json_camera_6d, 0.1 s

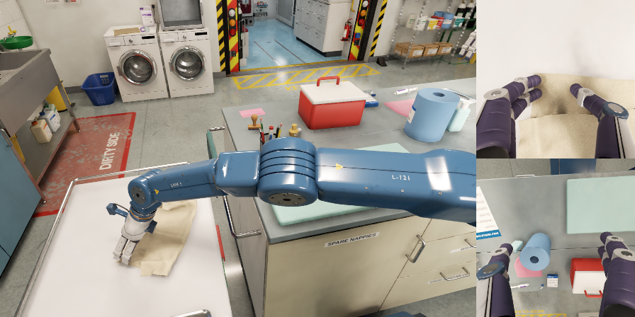R 748 -322 826, 3 80 59, -98 15 -15, 126, tips 0 -75 146, 12 74 147, -12 74 147. L -288 238 736, -40 74 54, 22 -50 84, 42, tips 0 30 145, 12 -29 147, -12 -29 147. Camera 676, -3 -80 -59
{"right": {"position": [0.748, -0.322, 0.826], "rotation": [0.208, 0.575, -0.791, -0.978, 0.147, -0.151], "gripper": 0.126, "thumb": [0.000, -0.075, 0.146], "index": [0.012, 0.074, 0.147], "middle": [-0.012, 0.074, 0.147]}, "left": {"position": [-0.288, 0.238, 0.736], "rotation": [-0.891, -0.453, -0.039, 0.218, -0.501, 0.838], "gripper": 0.042, "thumb": [0.000, 0.030, 0.145], "index": [0.012, -0.029, 0.147], "middle": [-0.012, -0.029, 0.147]}}

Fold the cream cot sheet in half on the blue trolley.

{"right": {"position": [0.748, -0.322, 0.826], "rotation": [0.208, 0.576, -0.790, -0.978, 0.147, -0.151], "gripper": 0.126, "thumb": [0.000, -0.075, 0.146], "index": [0.012, 0.074, 0.147], "middle": [-0.012, 0.074, 0.147]}, "left": {"position": [-0.275, 0.244, 0.733], "rotation": [-0.928, -0.371, -0.047, 0.162, -0.514, 0.842], "gripper": 0.042, "thumb": [0.000, 0.031, 0.146], "index": [0.012, -0.029, 0.147], "middle": [-0.012, -0.029, 0.147]}}
